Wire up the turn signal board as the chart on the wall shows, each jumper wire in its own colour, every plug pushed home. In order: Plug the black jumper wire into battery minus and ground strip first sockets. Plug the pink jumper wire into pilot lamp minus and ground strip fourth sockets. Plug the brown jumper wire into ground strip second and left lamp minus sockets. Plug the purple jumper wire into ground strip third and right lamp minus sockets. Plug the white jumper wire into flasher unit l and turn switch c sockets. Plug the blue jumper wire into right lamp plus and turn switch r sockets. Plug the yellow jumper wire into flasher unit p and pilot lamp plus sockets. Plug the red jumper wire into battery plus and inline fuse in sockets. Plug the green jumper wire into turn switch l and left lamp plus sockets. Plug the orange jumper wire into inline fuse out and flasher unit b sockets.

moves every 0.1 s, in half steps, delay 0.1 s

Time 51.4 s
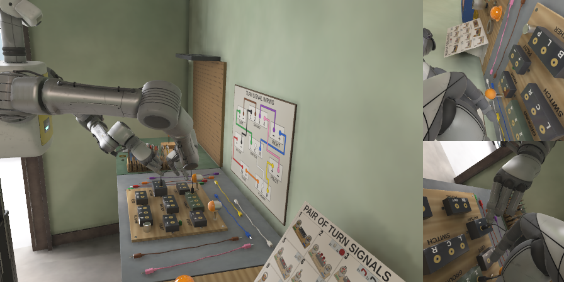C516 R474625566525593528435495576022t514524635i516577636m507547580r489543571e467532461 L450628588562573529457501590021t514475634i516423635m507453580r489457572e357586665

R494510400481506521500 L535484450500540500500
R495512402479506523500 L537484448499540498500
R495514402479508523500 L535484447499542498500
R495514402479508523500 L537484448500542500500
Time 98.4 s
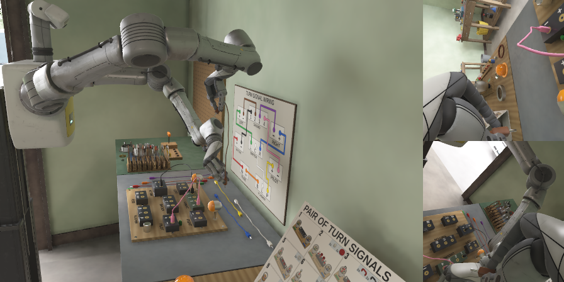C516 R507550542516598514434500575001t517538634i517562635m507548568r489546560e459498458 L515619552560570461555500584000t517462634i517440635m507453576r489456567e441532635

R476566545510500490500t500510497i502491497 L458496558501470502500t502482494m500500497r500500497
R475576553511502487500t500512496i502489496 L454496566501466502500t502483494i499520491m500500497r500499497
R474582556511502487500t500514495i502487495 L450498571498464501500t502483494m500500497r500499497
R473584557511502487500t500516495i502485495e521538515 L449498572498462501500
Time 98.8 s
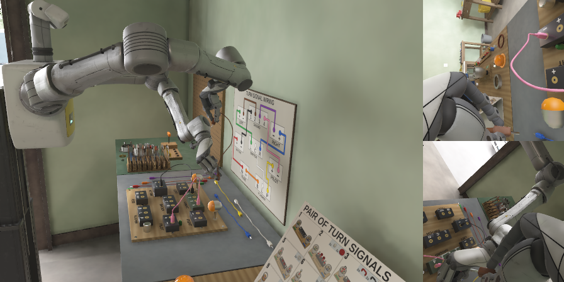C516 R504564551523595519434501575000t517539634i518562635m507548568r489546560e461504458 L508619565566571476535500594000t517462633i520439636m507453572r489456563e432539659

R473586557513502488500t500517494i503483494 L450498574501462502500t503482494m500500497r500499498
R471586556512502486500t500519493i503481493 L452496573501462502500
R473586555512500486500t500519493i503481492 L453496572500462500500
R474586556512500486500t500519493 L453496572500460500500t503481493i503519492m500499498r500499499
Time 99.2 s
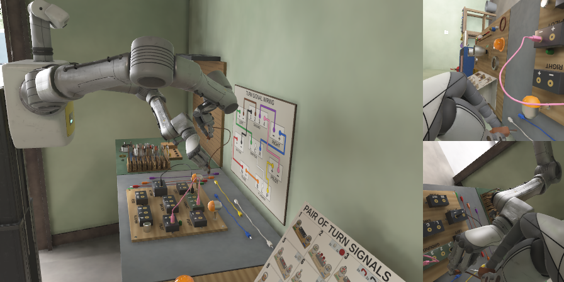C516 R499582564532591526435501576000t517539634i517562635m507548568r489546560e465513460 L498619581569572494508500600000t517462634i518440635m507452569r489455561e415557677

R474588556512502486500t500519493 L454498573500460500500
R474588556512502486500t500519493 L454498573500460503500
R473588557512502486500t500519493 L454498573500462503500
R474586556512502486500t500519493 L455498570500462500500
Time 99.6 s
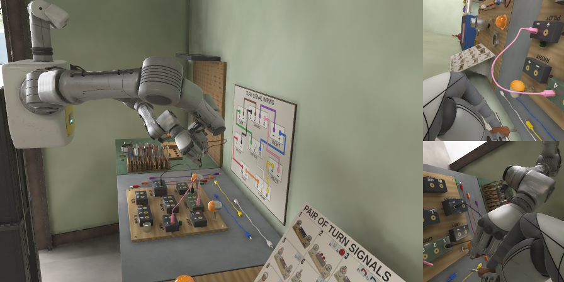C516 R495600576540585533436500577000t517539634i517561635m507548568r489546560e470526467 L489618597567573514480500598000t517462634i517440635m507451567r489454560e400568686

R473588555512502486500t500519493 L455500570500460500500
R475586553512502486500t500519493 L457502566501462502500
R477582549511502487500t500519493 L461508558501466502500
R481578541507500490500t500519493 L468518548500472500500
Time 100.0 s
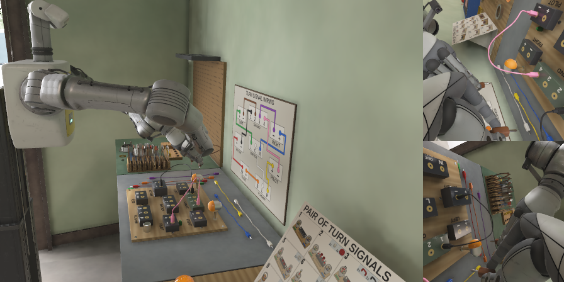C516 R490618588548579539437500578000t517539634i517561635m507548568r489546560e472541475 L480618613560574531454500589000t517462634i517440635m507451567r489454560e387574691

R482572530507500492500t500519493 L473534535500478500500
R485564521505500494500t500519493 L481548521501486502500
R488556511t500519493 L488560507501492502500
R491550504t499513495i502487495 L492568499
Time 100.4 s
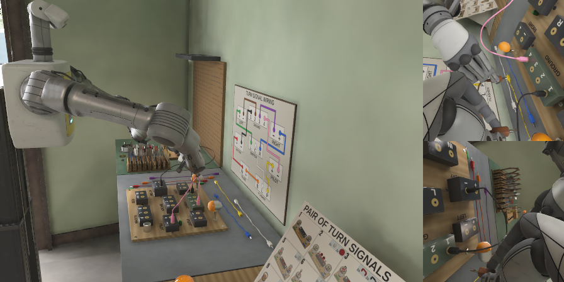C516 R488632594552574542437500578000t517539634i517561635m507548568r489546560e471556479 L475626620555574539442500582000t517462634i517440635m507451567r489454560e381581690

R494548502t499508497i501492497 L494570495
R494544502t499508497 L494568495e487538479
R493540500t499509498 L495558494e491532482
R494530499t499509498 L495548496e493528483
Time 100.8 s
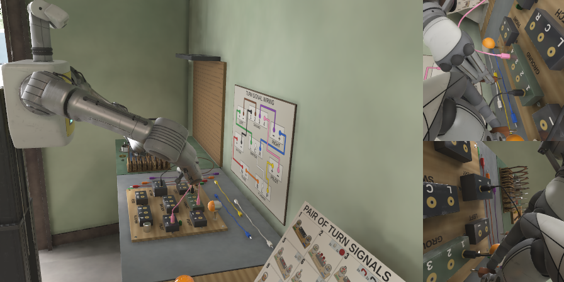C516 R487643595552574542437500578001t516538634i517562635m507548568r489546560e469566480 L474641620554574539441500581000t517462634i517440635m507451567r489454560e377590686

R494522499t499509498 L496532495e493520488
R496512501t499509497 L496520498e497512492
R497506500t499509497 L499508498
Rt499509497
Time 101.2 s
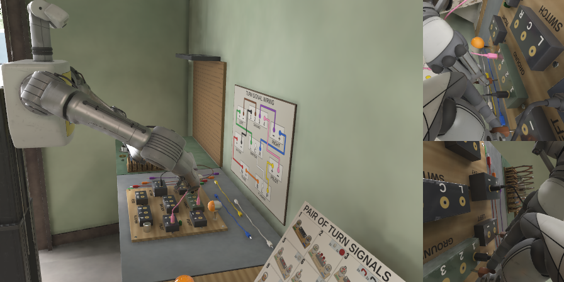C516 R486647595552574542437500578001t516538634i517562635m507548568r489546560e467569480 L474647619554574539442500581000t517462634i517440635m507451567r489454560e376593685

Rt499509497
Rt499509497
Rt499509497
Rt499509497
R498496497t499509498 L499498498
R499496496t499509498 L500498497
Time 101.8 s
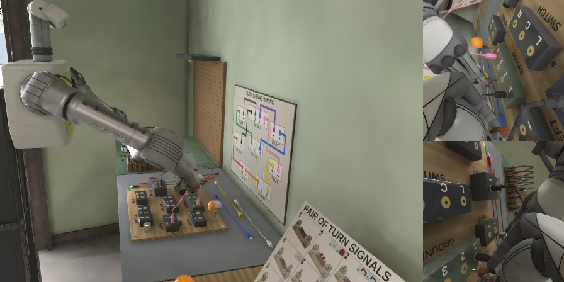C516 R486647595552574542437500578001t516538634i517562635m507548568r489546560e467569480 L474647619554574539442500581000t517462634i517440635m507451567r489454560e376593685

Rt499509497
Rt499510497i501492498
Rt499509497
Rt499509497
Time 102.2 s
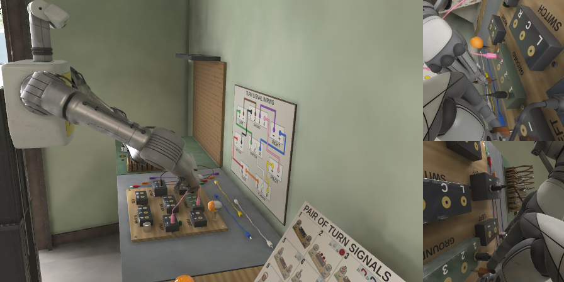C516 R486647595552574542437500578001t517538634i517562635m507548568r489546560e467569479 L474647619554574539442500581000t517462634i517440635m507451567r489454560e376593684

R497502500501500502500t499508497i502492497 L497500500498500497500t502484494i503518493
R497506500504500502500t499507498 L497506502492500493500t502485495i503516494
R494510499t499507498i501493497m500500501r500500501 L494510505492500493500t502486495i503515494
R496510498503500500500t498507498i500494498m500500502 L494508502494500495500t502487496
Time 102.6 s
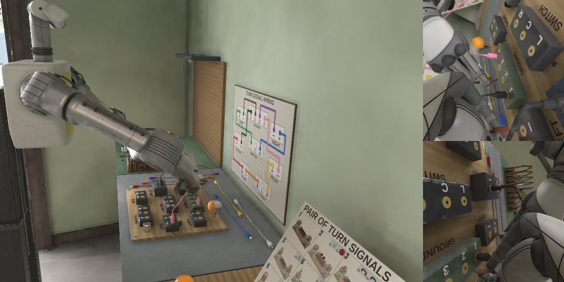C516 R486648595551574543437498578001t516538634i518562635m507548568r489546560e466573478 L474648619556574537442504581000t517462634i517439636m507451567r489454560e373595684

R497508500t499507498i500495498r500500502 L496508501t502487496i502514494
R499510498t499507498 L497510500t502488496i502514495
R497506500t499506498m500500501r500499501 L499508498i501513495
R496504498t499506499r500499501 L499504498
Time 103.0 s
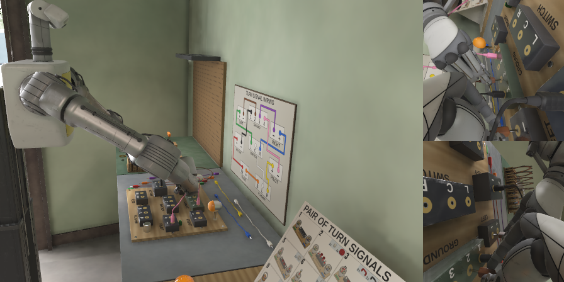C516 R486651595551574544437498578001t516538634i517562635m507548569r489546562e464576478 L473651620557574535442507581001t516462634i518439636m507451567r489454560e371597683

R495502496t499506499
R494502495t499506499i501495499m500500501 L496500498
R492502496t499506498 L496502498
R492504496t499507497i501493498 L496504498
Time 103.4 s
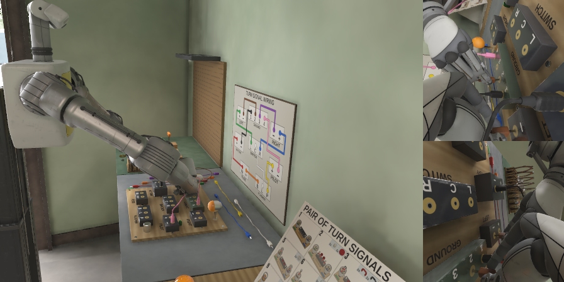C516 R485651594551574544437498578001t516538635i517563635m507548570r489545563e464576478 L473651620557574535442507581001t516462634i517439635m507451567r489454560e370598683

Rt499508497i501491497m500500499r500501499
Rt499509497i502490497m500500498r500501498 L499502498
Rt498505499i501494499
Rt499505499m499500500r500499500
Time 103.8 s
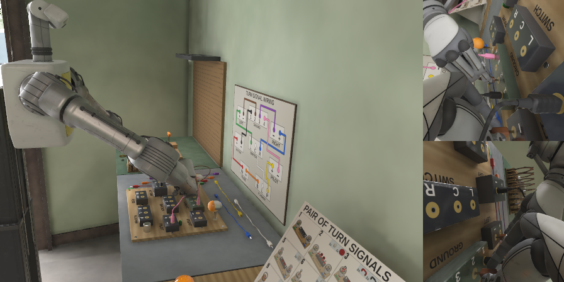C516 R485652594551574544437498578001t517538634i518562635m507548569r489546561e464577477 L473651619558574535442507581001t517462634i517439635m507451567r489454560e370598683

Rt498505498m500500501r500499501
Rt499506498i501495498m500500502r500499502
Rt499507498i501493497r500500501
Rt499506499i501495498
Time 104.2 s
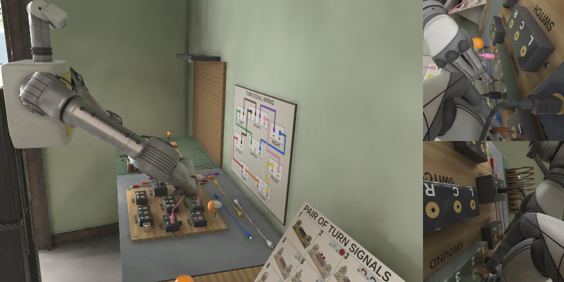C516 R485652594551574544437498578001t516538634i518562636m507548570r489545563e464577478 L473651619557574535442507581001t516462634i517439635m507451567r489454560e370598683

Rt499507498i501494498 Lt502486496i503515495m500500501
R499502498t499512496i501489496 L498502501t504476491i505525489r500500501
R499504498t500515495i502486495m500500499r500501499 L498504501t504469486i506532483
R500506500t500517495i503484494m500500498 L498508501t504469486i506532483
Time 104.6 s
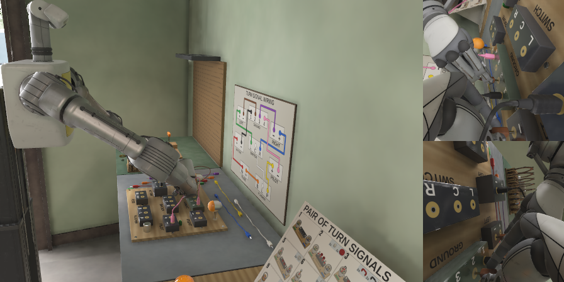C516 R485652594551574544437497578000t517539634i517562635m507548571r489545563e463577477 L473651619558574535442507581000t517462634i517440636m507451568r489454561e370598683

R502508499t500520493i503480492r500501498 L498512501t505469486r500500499
R502514499t501523491i504477490m500500498 L500514503t504469486i506532483
R501516502t501526489i505474488 L501514502t504469486
R501516502t502528487i506472486 L498518501t504469486m500500499
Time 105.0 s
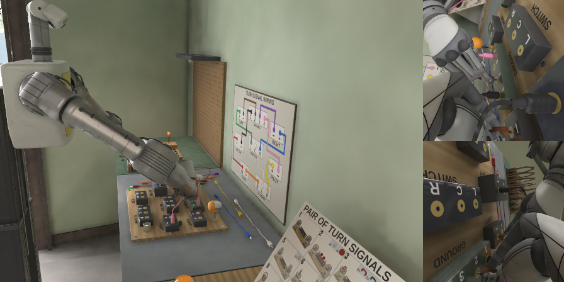C516 R485653594551574544437497577000t517540634i517562635m507548569r489547561e462579478 L473653619558574535442507581000t517461633i518440636m507451568r489454560e370599682

R504520502t502531486i506469484 L500522503498500501500t504469486
R504522502t502531486 L502524503t504469486
R506524501t503531485 L502526503t504469486
R504518502t504532485 L501520502t504469486
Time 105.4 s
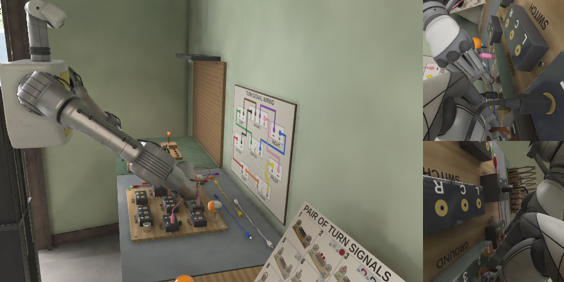C516 R485655594551574544437497578000t517540634i517561635m507548568r489547561e461581478 L473654619558573535442507581000t517461634i517440635m507451567r489454560e369600681

Rt504532485 Lt504469486
Rt504531485 Lt504469486
Rt504531485 Lt504469486
Rt503526489i505475488 Lt503474489i505526487
R503510500t501510497i502490497 L501510502t501490497i502511496
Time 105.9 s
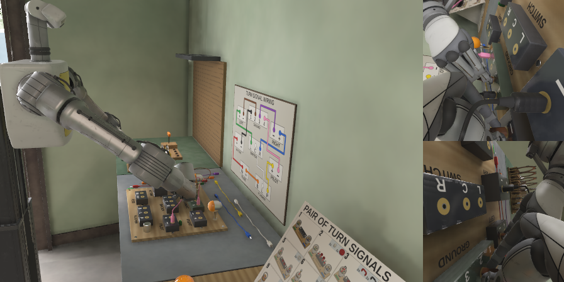C516 R485655594551574544437497578000t517540633i517561635m507548568r489547561e461581478 L473655619558573535442508581000t517461634i517440635m507451567r489454560e369600681

R503504500t500499500i501500500 L501502502t500501500i500499500
R503502500i500501500
R501500502t500499500 L498500501
R494490495i500500499 L492490496t500500499i500500499
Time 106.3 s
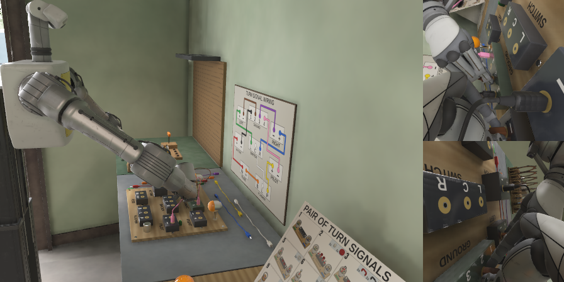C516 R486656594551574544437497578002t517538634i518564635m507548568r489547561e462581478 L474655620557574535442507581003t516464634i517438636m507451567r489454560e369600681

R487480489t500498500i500502500 L483478490t500502500i500498500
R478464484t499493500i499506500m500500502r500499503 L475466486t499506500i499493500m500500502r500501503
R471454477t499490500i499511500m500499505r500499505 L469456481t499509501i499488500m500503505r500502506
R470452472t498489500i499511500m500499504r500499506 L465452479t498511501i499487500m500500506r500502508e503480515
